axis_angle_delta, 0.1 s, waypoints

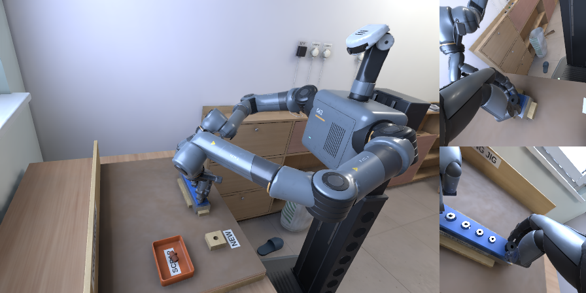R 597 -151 103, 0 1 -100, 100 8 0, 21, tips 16 28 124, 25 65 125, 6 65 124, -14 43 56. L 564 37 101, 0 1 -100, 48 88 0, 20, tips 17 -28 123, 25 -65 124, 6 -65 124, -13 -42 57. Base. Camera 711 678 637, -25 -85 -46, -97 22 12

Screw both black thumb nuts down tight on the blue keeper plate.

right position: 0.0 -0.1 0.0; rotation: -0.01 -0.01 -1.00 31.4; gripper: 0.6; thumb: 0.3 1.0 -0.3; index: -0.1 -0.7 -0.2; middle: 0.0 -0.4 -0.1; ring: 0.0 0.0 0.0
left position: 0.1 0.0 0.0; rotation: -0.01 0.02 -1.00 31.2; gripper: 0.6; thumb: 0.0 -0.7 -0.2; index: 0.0 0.4 -0.1; middle: 0.0 0.4 -0.1; ring: 0.0 0.1 0.0
base: 0.0 0.0 0.0
